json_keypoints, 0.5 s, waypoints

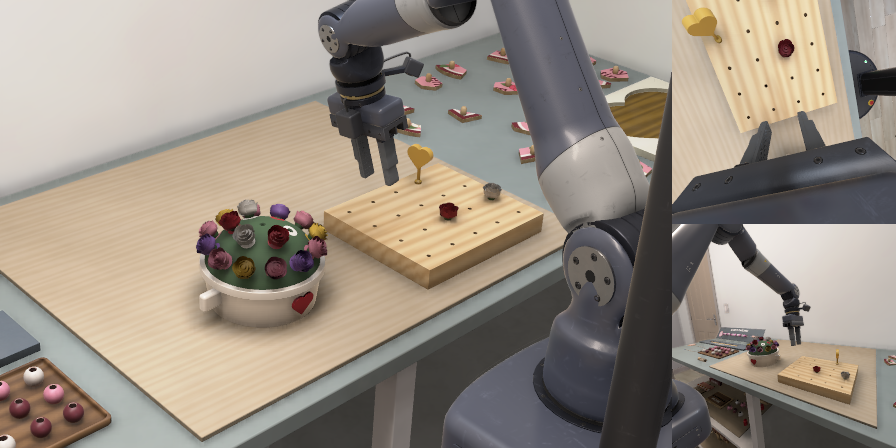R 548 -112 141, -15 -17 -97, -99 0 15, 40. Base. Camera -461 935 881, 63 -60 -50, -68 -74 3
{"arm": {"points": [566.1, -91.5, 257.5, 578.3, -112.1, 136.1, 518.6, -112.2, 145.2]}, "base": [0.0, 0.0, 0.000]}

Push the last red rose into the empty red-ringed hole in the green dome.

{"arm": {"points": [511.0, -205.3, 209.9, 535.5, -227.2, 90.6, 476.2, -215.4, 91.6]}, "base": [0.0, -0.2, 0.000]}
